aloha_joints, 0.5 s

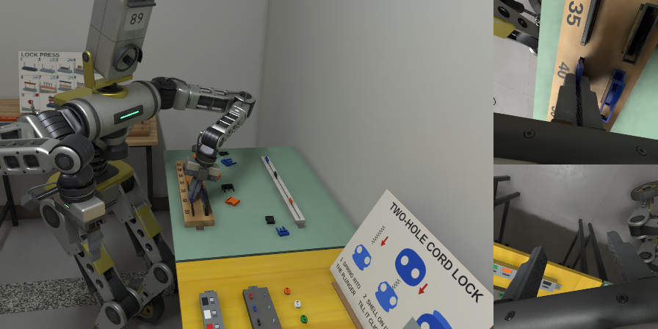R joints 138 77 -125 104 -78 99 -56, 381 -410 222, 0 0 -100, -98 17 0, 70. L joints 73 53 -91 134 -94 74 32, 260 117 46, -19 -25 -95, 70 64 -31, 3. Torso joints 332. Base. Camera 995 -867 790, -43 78 -45, 86 51 7
[1.275, 0.929, -1.590, 2.331, -1.641, 1.295, 0.554, 0.03, 2.406, 1.344, -2.179, 1.808, -1.360, 1.735, -0.970, 0.64, 0.332, 0.000, 0.000, 0.000]

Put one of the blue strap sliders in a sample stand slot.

[1.304, 0.859, -1.622, 2.380, -1.753, 1.390, 0.702, 0.00, 2.406, 1.343, -2.179, 1.809, -1.360, 1.736, -0.969, 0.64, 0.332, 0.000, 0.000, 0.000]
